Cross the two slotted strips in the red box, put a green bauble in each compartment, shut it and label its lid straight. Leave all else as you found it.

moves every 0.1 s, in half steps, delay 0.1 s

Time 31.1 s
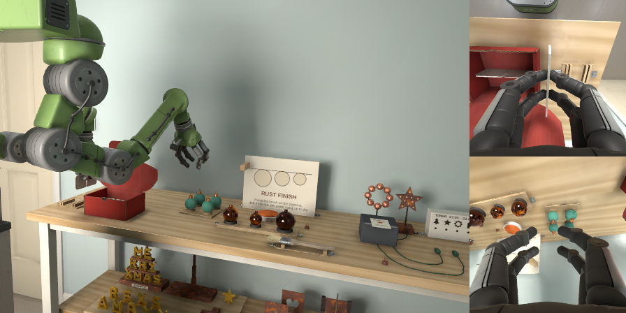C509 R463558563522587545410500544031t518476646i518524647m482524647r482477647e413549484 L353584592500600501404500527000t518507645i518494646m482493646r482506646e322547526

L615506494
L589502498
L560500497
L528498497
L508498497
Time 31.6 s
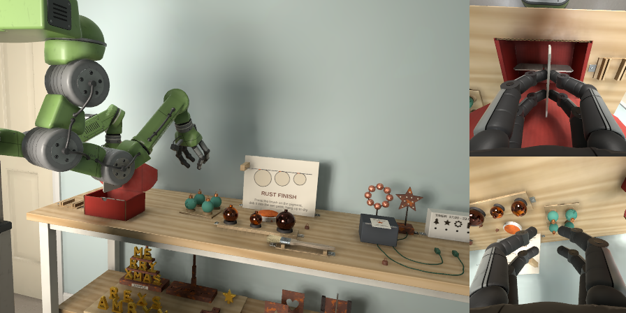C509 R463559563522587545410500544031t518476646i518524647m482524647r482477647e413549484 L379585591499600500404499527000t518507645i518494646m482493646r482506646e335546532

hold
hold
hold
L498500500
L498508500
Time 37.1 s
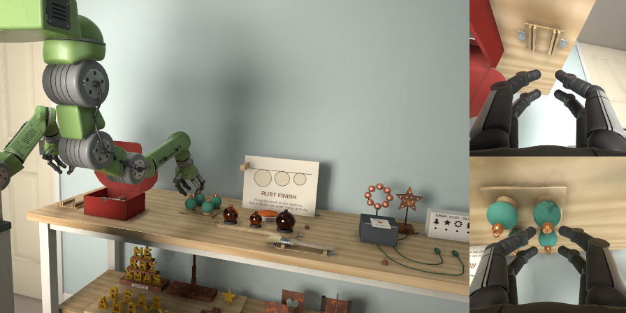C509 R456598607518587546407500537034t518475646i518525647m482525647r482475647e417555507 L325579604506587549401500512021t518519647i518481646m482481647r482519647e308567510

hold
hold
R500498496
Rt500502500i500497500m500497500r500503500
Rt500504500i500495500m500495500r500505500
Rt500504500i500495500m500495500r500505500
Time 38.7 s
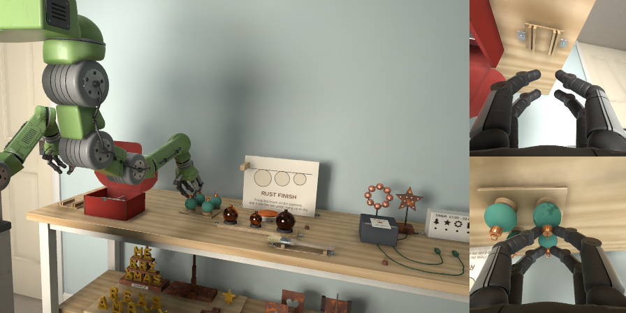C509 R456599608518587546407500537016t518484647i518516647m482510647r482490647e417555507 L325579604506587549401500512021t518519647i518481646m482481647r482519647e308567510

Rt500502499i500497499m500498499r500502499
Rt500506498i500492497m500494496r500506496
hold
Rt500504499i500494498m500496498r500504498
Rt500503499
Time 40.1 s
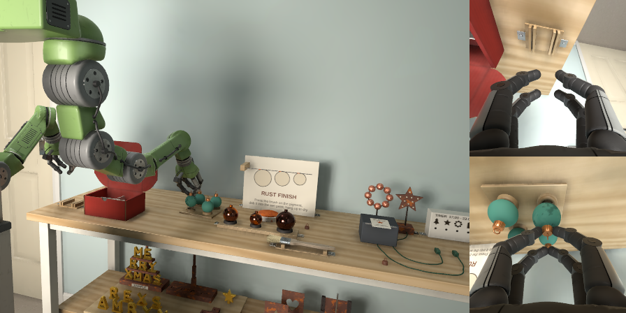C509 R456595608518587546407500537013t518485646i518515646m482506646r482493646e417554508 L325579604506587549401500512021t518519647i518481646m482481647r482519647e308567510

R452422480504498498500i500493498m500495498r500505498
R423446461506496499500t500504499i500492498m500494498r500506498
R420472425506496499500t500506498i500491497m500493497r500508497
R431488397506496499500i500490496m500491496r500509496e457532398 Le500502502
R425498399508496499500t500508497i500489496m500490496r500510496 Le498496496
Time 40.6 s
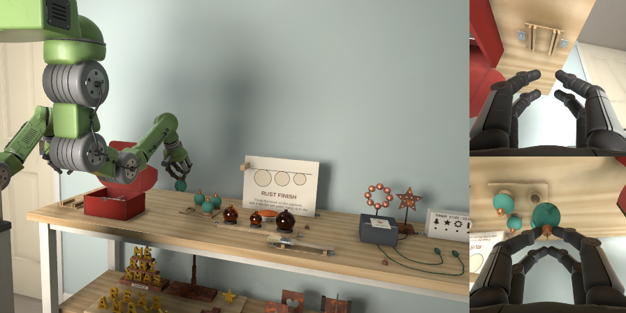C509 R443579600519584550406500535013t518485646i518514646m482506646r482494646e411555500 L324579605506587549401500512021t518519647i518481646m482481647r482519647e308567510

R404500423508496497500i500487495m500489495r500511495 L500498496
R385504466508496497500t500508497
R375502505506496499500
R371502527506496499500t500507497i500490496m500491496r500509496
R371502533506496499500t500508496i500489495m500490495r500510495
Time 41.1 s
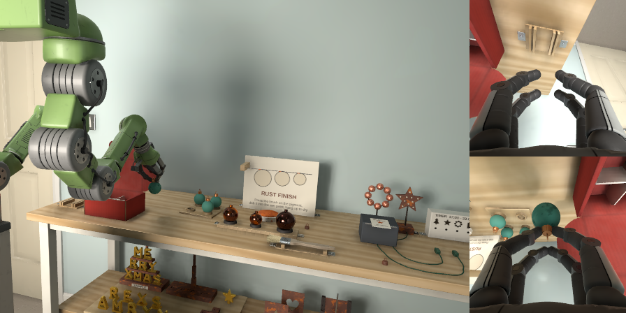C509 R418578585519580557405500532012t518485646i518513646m482506646r482494646e401561481 L324579604506587550401500512021t518519647i518481646m482481647r482519647e308567510

R371500533508494499500t500505498i500493497m500494497r500506497
R373498529508494499500t500504499i500494498m500495498r500505498
R379498527506496499500t500505498i500492497m500494497r500506497
R391500524506496499500t500506498i500491497m500492497r500508497
R416500521t500503499i500495499m500496499r500504499
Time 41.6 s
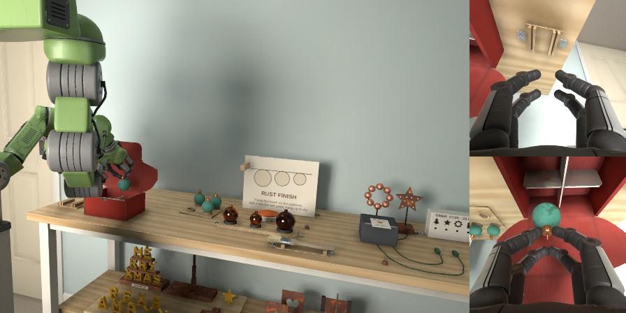C509 R386578594519576562404501529013t518485646i518514646m482506646r482494646e393561487 L324579604506587549401500511021t518519647i518481646m482481647r482519647e308567510

R443500513504498500500t500504499i500493498m500495498r500505498
R471498505t500505498i500492497m500493497r500507497
Rt500503499i500495498m500496498r500504498
hold
hold
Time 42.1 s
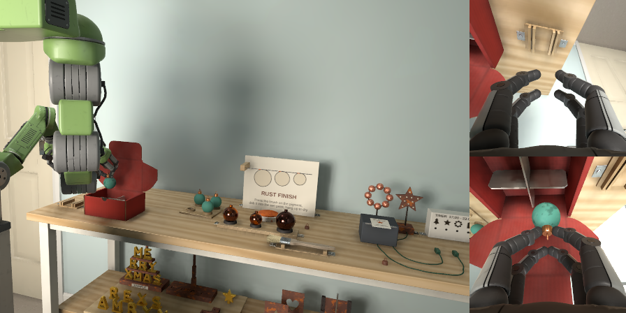C509 R372579597519575564404500528013t518485646i518514646m482506646r482494646e388560491 L324579604506587549401500512021t518519647i518481646m482481647r482519647e308567510

hold
hold
R502498498
hold
R502498498
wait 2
R504516504
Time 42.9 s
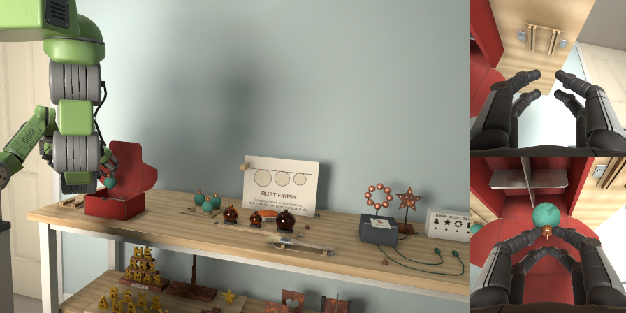C509 R373578597519574564404500528013t518485646i518514646m482506646r482494646e389560491 L324579604506587549401500512021t518519647i518481646m482481647r482519647e308567510

R505534512
R504550518
R504554518
R505560512t500504499i500494498m500495498r500505498
R503556506t500505498i500493497m500494497r500506497
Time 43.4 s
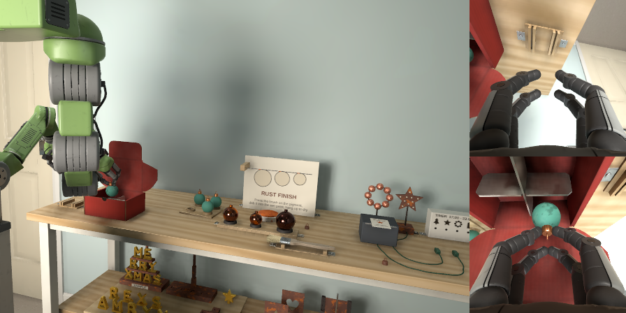C509 R374589602519575564404500528013t518485646i518514646m482506646r482494646e389562492 L324579604506587549401500512021t518519647i518481646m482481647r482519647e308567510

R502548500t500506498i500491497m500492497r500507497
R500538498t500505498i500493497m500494497r500506497
R500530498t500503498i500495498m500496498r500504498
R500522500
R500512498t500503499
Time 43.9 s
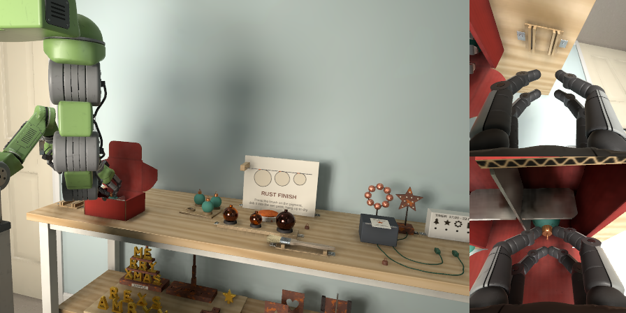C509 R374600602519575564404500528013t518485646i518514646m482506646r482494646e389565491 L324579604506587549401500512021t518519647i518481646m482481647r482519647e308567510

hold
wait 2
R502498498
Rt500503499i500496499m500497499r500503499
Rt500501500i500499500m500499500r500501500
Rt500499500i500501500m500501500r500499500
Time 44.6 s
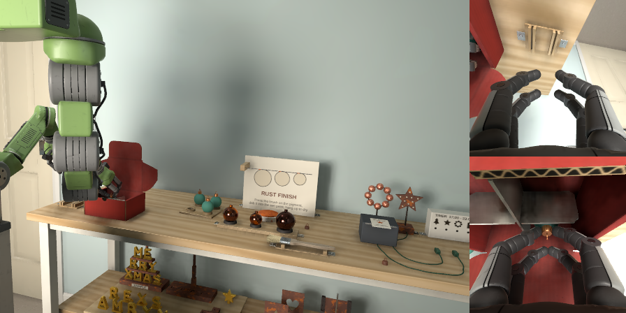C509 R374601602519574564404500528013t518485646i518514646m482506646r482494646e389565491 L324579604506587549401500512021t518519647i518481646m482481647r482519647e308567510

Rt500498500i500501500m500501500r500499500
Rt500498500i500502500m500502500r500498500
Rt500497500i500503500m500503500r500497500
Rt500496500i500504500m500508500r500492500
Rt500498500m500510500r500490500
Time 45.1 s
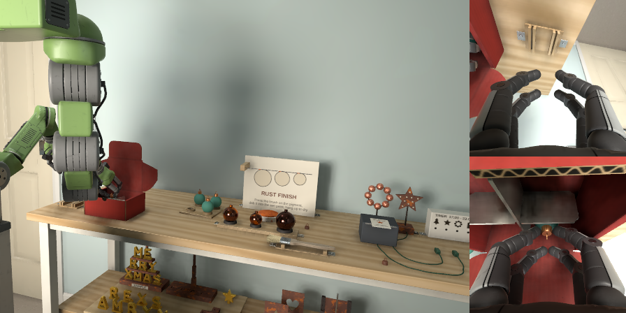C509 R374601603519574564404500528018t518482647i518516647m482509646r482491646e389565491 L324579604506587549401500512021t518519647i518481646m482481647r482519647e308567510

Rt500501500
Rt500501500m500505501r500495501
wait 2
Rm500501500
hold
R500496496
R499478492
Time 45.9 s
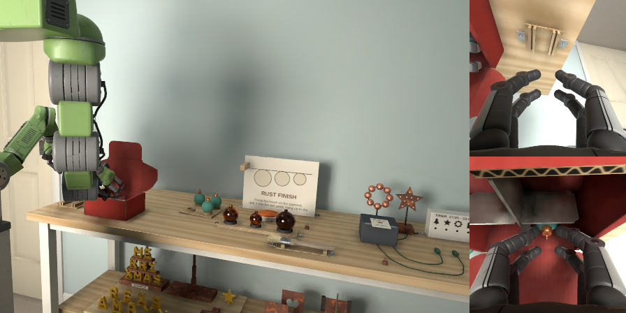C509 R374601602519574564404500528023t518481647i518519647m482519647r482481647e389565491 L324579604506587549401500512021t518519647i518481646m482481647r482519647e308567510

R495454486
R494428477
R501416470
R529426464498502500500
R564448462496504502500e522486476 Le500502502
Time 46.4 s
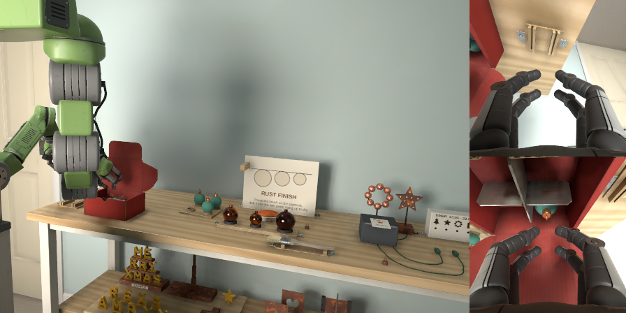C509 R373589599518574564404500527023t518481647i518519647m482520647r482481647e389563489 L324579604506587549401500512021t518519647i518481646m482481647r482519647e308567510

R596474460494506503500
R616492460494508503500
R624504459492510501500
R624504461492510501500
R625504469494508501500
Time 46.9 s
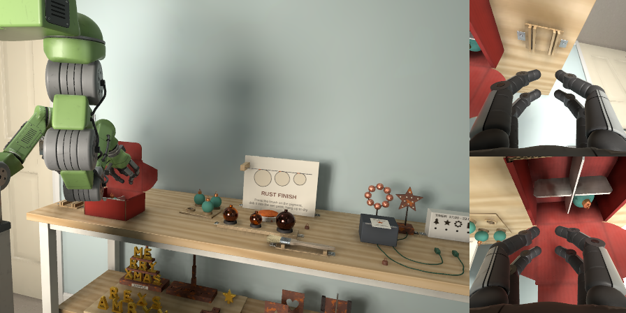C509 R397582589520578560405499532023t518481647i518519647m482520647r482481647e397563481 L324579604506587549401500512021t518519647i518481646m482481647r482519647e308567510

R626504479494508501500
R627502493492510501500
R628502507492510501500
R627502519494510501500
R626504525494510501500
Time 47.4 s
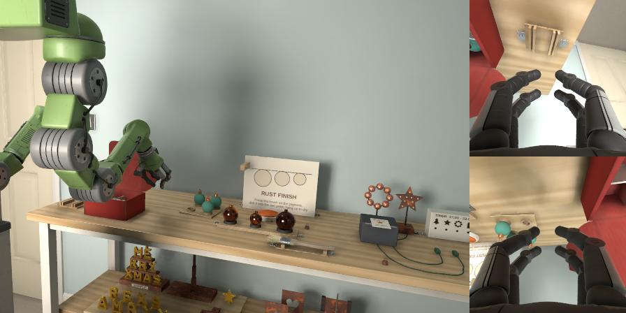C509 R429584585522582553408499539023t518481647i518519647m482520647r482481647e403562482 L324579604506587549401500512021t518519647i518481646m482481647r482519647e308567510

R624502529494510501500
R622502529494508501500
R616500528494508501500
R602500525494508501500
R579500519
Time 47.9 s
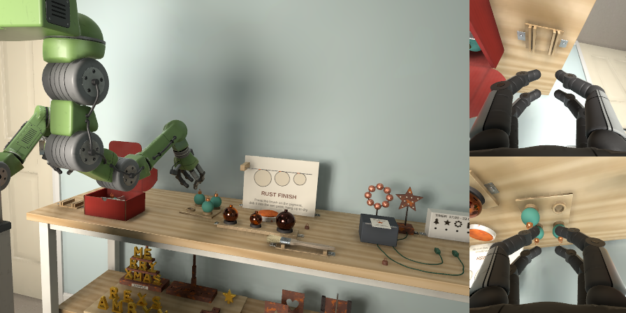C509 R461585593523586546411499546023t518481647i518519647m482520647r482481647e415556498 L325579604506587549401500512021t518519647i518481646m482481647r482519647e308567510

R553500513498504500500
R526498506
hold
hold
hold
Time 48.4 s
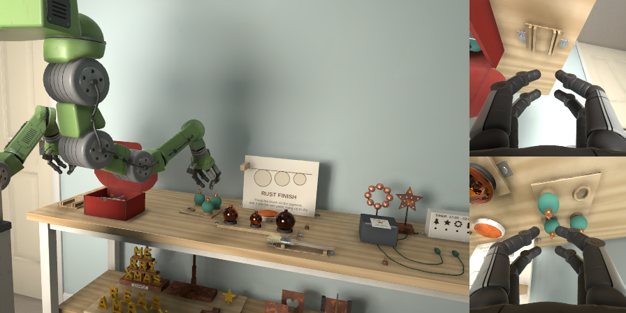C509 R474585596524587544413500549023t518481647i518519647m482520647r482481647e422552504 L325579604506587549401500512021t518519647i518481646m482481647r482519647e308567510

hold
R500500498
R500500498
R498500498
hold
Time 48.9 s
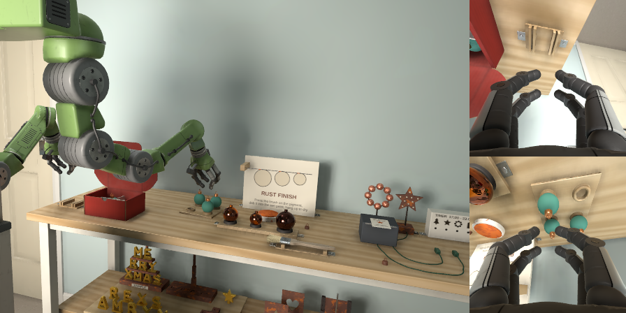C509 R474585596524587544413500549023t518481647i518519647m482520647r482481647e422552504 L325579604506587549401500512021t518519647i518481646m482481647r482519647e308567510

hold
hold
R500514504t500494500i500506500m500505500r500494500
R503532508
R503542510t500496500
R505540510m500502500
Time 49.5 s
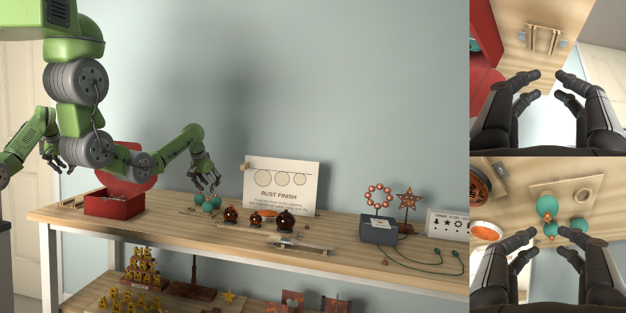C509 R474590598524587544413500549033t518475647i518524647m482523647r482476647e422553504 L325579604506587549401500512021t518519647i518481646m482481647r482519647e308567510

R503534508
R502528504
R502524502
R502520504
R502512502
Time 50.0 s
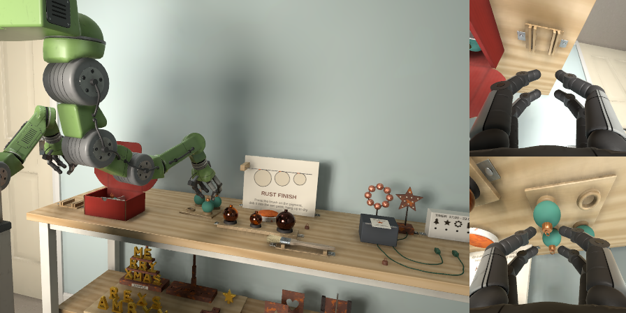C509 R475598600524587544413500549034t518475647i518525647m482525647r482475647e422555505 L325579604506587549401500512021t518519647i518481646m482481647r482519647e308567510

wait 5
R498498498
hold
hold
R498496498t500505500i500495500m500495500r500506500
hold
